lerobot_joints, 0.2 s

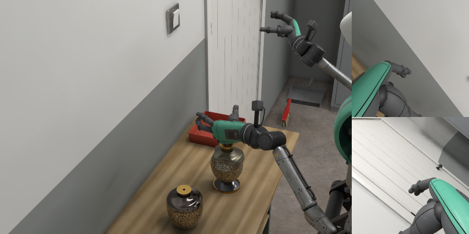R joints -10 25 18 139 142 51 -42, 456 -435 458, 99 -5 12, -7 -98 17, 92, tips 15 -8 124, 24 97 126, 6 101 125, -10 40 66, -22 39 60. L joints 2 20 -26 134 -7 -44 117, 477 28 338, 54 -84 -7, -82 -55 15, 96, tips 15 10 124, 24 -103 125, 6 -105 125, -10 -40 66, -22 -39 60. Torso joints 304. Base. Camera 37 1178 1094, 38 -76 -53, -90 -42 -5
{"right_j1.pos": -9.5, "right_j2.pos": 25.3, "right_j3.pos": 17.9, "right_j4.pos": 138.6, "right_j5.pos": 141.7, "right_j6.pos": 51.4, "right_j7.pos": -41.6, "right_grip.pos": 96, "right_thumb_x.pos": 15.2, "right_thumb_y.pos": -7.7, "right_thumb_z.pos": 124.1, "right_index_x.pos": 23.6, "right_index_y.pos": 97.0, "right_index_z.pos": 125.6, "right_middle_x.pos": 6.0, "right_middle_y.pos": 101.5, "right_middle_z.pos": 125.3, "right_ring_x.pos": -10.2, "right_ring_y.pos": 40.4, "right_ring_z.pos": 66.0, "right_little_x.pos": -21.6, "right_little_y.pos": 39.0, "right_little_z.pos": 59.8, "left_j1.pos": 1.8, "left_j2.pos": 19.8, "left_j3.pos": -25.6, "left_j4.pos": 133.9, "left_j5.pos": -6.8, "left_j6.pos": -43.7, "left_j7.pos": 117.3, "left_grip.pos": 100, "left_thumb_x.pos": 15.2, "left_thumb_y.pos": 10.4, "left_thumb_z.pos": 123.6, "left_index_x.pos": 23.6, "left_index_y.pos": -103.3, "left_index_z.pos": 125.1, "left_middle_x.pos": 5.9, "left_middle_y.pos": -104.5, "left_middle_z.pos": 125.3, "left_ring_x.pos": -10.2, "left_ring_y.pos": -39.7, "left_ring_z.pos": 66.0, "left_little_x.pos": -21.6, "left_little_y.pos": -39.0, "left_little_z.pos": 59.7, "t1.pos": 303.9, "forward.pos": 0.0, "left.pos": 0.0, "turn_left.pos": 0.0}

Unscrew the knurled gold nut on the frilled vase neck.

{"right_j1.pos": -10.5, "right_j2.pos": 23.1, "right_j3.pos": 17.0, "right_j4.pos": 138.0, "right_j5.pos": 143.2, "right_j6.pos": 37.4, "right_j7.pos": -31.6, "right_grip.pos": 75, "right_thumb_x.pos": 15.2, "right_thumb_y.pos": 4.4, "right_thumb_z.pos": 124.5, "right_index_x.pos": 23.6, "right_index_y.pos": 85.7, "right_index_z.pos": 125.5, "right_middle_x.pos": 6.0, "right_middle_y.pos": 89.4, "right_middle_z.pos": 125.3, "right_ring_x.pos": -10.2, "right_ring_y.pos": 40.5, "right_ring_z.pos": 66.2, "right_little_x.pos": -21.1, "right_little_y.pos": 38.8, "right_little_z.pos": 59.6, "left_j1.pos": -2.1, "left_j2.pos": 29.5, "left_j3.pos": -24.1, "left_j4.pos": 132.8, "left_j5.pos": -1.6, "left_j6.pos": -35.7, "left_j7.pos": 114.7, "left_grip.pos": 100, "left_thumb_x.pos": 15.0, "left_thumb_y.pos": 10.3, "left_thumb_z.pos": 124.0, "left_index_x.pos": 23.7, "left_index_y.pos": -104.4, "left_index_z.pos": 125.3, "left_middle_x.pos": 5.9, "left_middle_y.pos": -104.1, "left_middle_z.pos": 125.3, "left_ring_x.pos": -10.2, "left_ring_y.pos": -39.7, "left_ring_z.pos": 65.7, "left_little_x.pos": -21.1, "left_little_y.pos": -38.8, "left_little_z.pos": 59.6, "t1.pos": 304.0, "forward.pos": -0.1, "left.pos": -0.2, "turn_left.pos": 0.0}
